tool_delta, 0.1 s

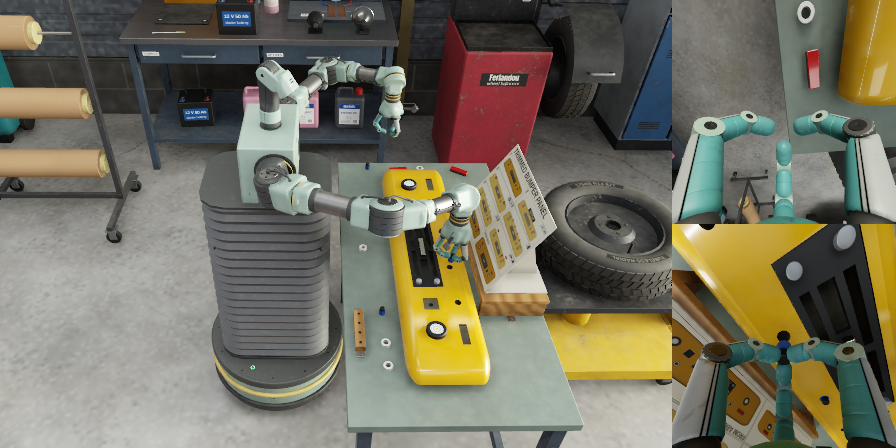R 386 1271 1336, 0 100 0, -52 0 86, 9, tips 0 -13 132, 11 6 132, -11 6 132. L 235 1244 2018, 0 100 0, 43 0 -90, 24, tips 0 20 133, 17 -10 133, -17 -10 133. Base. Camera 1382, 1 65 76, 100 -2 0

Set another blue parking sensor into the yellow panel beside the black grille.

R499500515500500500491t500511493i487492489m514491489 L500500500500500500499t500500500i500500500m500500500 B500500500
